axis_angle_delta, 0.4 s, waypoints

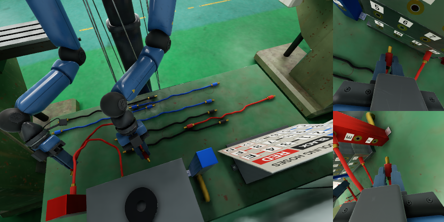R 525 -317 109, 58 36 -74, -25 -78 -57, 16. L 564 -49 113, 48 16 -86, 29 -96 -1, 15. Base. Camera 727 11 667, -49 11 -87, 28 96 -4

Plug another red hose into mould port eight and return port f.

right position: 6.3 3.0 -3.8; rotation: 0.27 -0.26 0.93 14.9; gripper: 0.0
left position: 2.8 -8.6 0.9; rotation: 0.00 -0.01 -1.00 13.7; gripper: 0.0
base: 0.0 0.0 0.0
